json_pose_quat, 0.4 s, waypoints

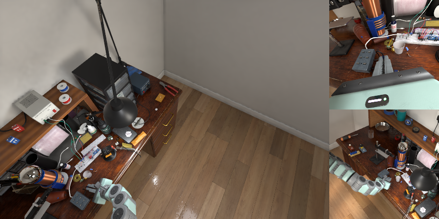R 228 434 22, -8 83 -55, 100 10 0, 6. Base. Camera 284 20 978, 49 15 -86, 29 -96 0
{"arm": {"position": [0.228, 0.434, 0.022], "rotation": [0.350, -0.593, -0.652, -0.316], "gripper": 0.006}, "base": [0.000, 0.000, 0.000]}

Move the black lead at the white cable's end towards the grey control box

{"arm": {"position": [0.222, 0.437, 0.021], "rotation": [0.301, -0.618, -0.673, -0.273], "gripper": 0.022}}
